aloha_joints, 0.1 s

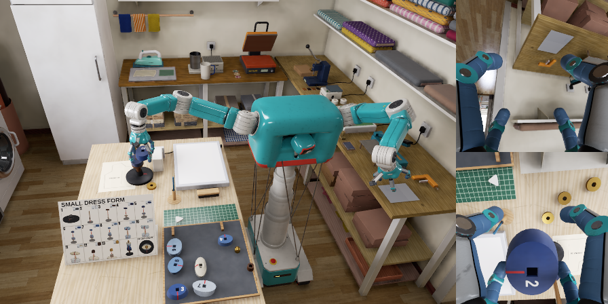R joints 100 132 -92 75 102 -101 103, 169 -753 354, 9 0 -100, -76 -65 -7, 86, tips 0 -48 123, 48 0 123, 0 51 123, -51 0 123. L joints 121 40 -110 74 -66 114 -71, 474 260 375, -23 59 -77, -48 -76 -44, 84, tips 0 48 123, 49 0 123, 0 -49 123, -49 0 123. Torso joints 458. Base. Camera 1375 -625 1257, -79 16 -60, 18 98 4
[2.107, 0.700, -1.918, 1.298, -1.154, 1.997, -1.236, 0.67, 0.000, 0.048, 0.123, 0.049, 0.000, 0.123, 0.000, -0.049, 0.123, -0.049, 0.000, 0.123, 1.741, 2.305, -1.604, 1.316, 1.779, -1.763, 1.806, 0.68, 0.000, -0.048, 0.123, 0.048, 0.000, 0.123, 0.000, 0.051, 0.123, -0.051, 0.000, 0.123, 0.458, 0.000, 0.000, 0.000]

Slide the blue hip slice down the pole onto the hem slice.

[2.106, 0.700, -1.918, 1.298, -1.154, 1.997, -1.236, 0.67, 0.000, 0.048, 0.123, 0.050, 0.000, 0.123, 0.000, -0.050, 0.123, -0.049, 0.000, 0.123, 1.741, 2.304, -1.603, 1.316, 1.779, -1.764, 1.806, 0.57, 0.000, -0.048, 0.123, 0.048, 0.000, 0.123, 0.000, 0.011, 0.113, -0.011, 0.000, 0.113, 0.458, -0.010, 0.000, 0.000]
